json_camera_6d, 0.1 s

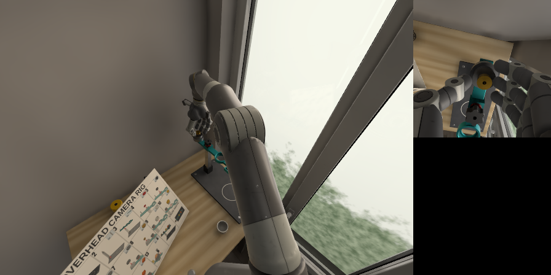R -49 -36 899, -9 71 70, 64 -50 59, 34, tips 0 -29 176, 30 27 178, 0 28 178, -30 27 178. Base. Camera 831, 0 -76 -65
{"arm": {"position": [-0.049, -0.036, 0.899], "rotation": [-0.768, -0.494, 0.408, 0.635, -0.502, 0.587], "gripper": 0.034, "thumb": [0.000, -0.029, 0.176], "index": [0.030, 0.027, 0.178], "middle": [0.000, 0.028, 0.178], "ring": [-0.030, 0.027, 0.178]}, "base": [0.000, 0.000, 0.000]}

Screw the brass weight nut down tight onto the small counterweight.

{"arm": {"position": [-0.048, -0.036, 0.898], "rotation": [-0.958, -0.240, 0.158, 0.277, -0.626, 0.729], "gripper": 0.034, "thumb": [0.000, -0.030, 0.176], "index": [0.030, 0.027, 0.178], "middle": [0.000, 0.029, 0.178], "ring": [-0.030, 0.027, 0.178]}, "base": [0.000, 0.000, 0.000]}
